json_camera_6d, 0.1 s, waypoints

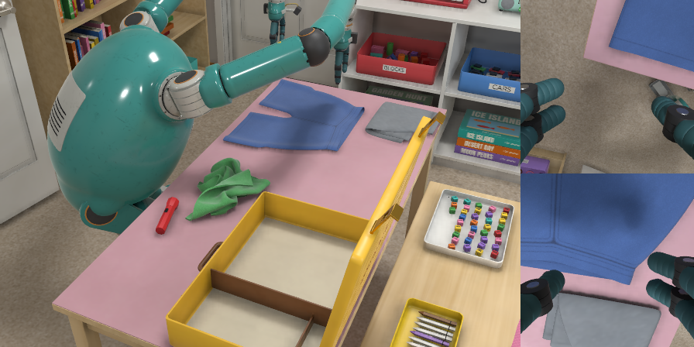R 245 -310 1879, 2 82 57, 22 -56 80, 63, tips 0 -42 145, 12 38 146, -12 38 146. L 54 -447 2078, 1 81 58, -21 57 -79, 67, tips 0 43 146, 12 -41 147, -12 -41 147. Base. Camera 978, -1 -82 -58
{"right": {"position": [0.245, -0.310, 1.879], "rotation": [-0.976, -0.111, 0.189, 0.218, -0.564, 0.797], "gripper": 0.063, "thumb": [0.000, -0.042, 0.145], "index": [0.012, 0.038, 0.146], "middle": [-0.012, 0.038, 0.146]}, "left": {"position": [0.054, -0.447, 2.078], "rotation": [0.978, 0.114, -0.176, -0.210, 0.570, -0.795], "gripper": 0.067, "thumb": [0.000, 0.043, 0.146], "index": [0.012, -0.041, 0.147], "middle": [-0.012, -0.041, 0.147]}, "base": [0.000, 0.000, 0.000]}

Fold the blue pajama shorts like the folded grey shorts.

{"right": {"position": [0.281, -0.308, 1.900], "rotation": [-0.936, -0.182, 0.303, 0.352, -0.544, 0.762], "gripper": 0.070, "thumb": [0.000, -0.045, 0.145], "index": [0.012, 0.043, 0.146], "middle": [-0.012, 0.043, 0.146]}, "left": {"position": [0.071, -0.425, 2.076], "rotation": [0.939, 0.193, -0.285, -0.344, 0.549, -0.762], "gripper": 0.070, "thumb": [0.000, 0.044, 0.146], "index": [0.012, -0.043, 0.147], "middle": [-0.012, -0.043, 0.147]}, "base": [0.000, 0.000, 0.000]}
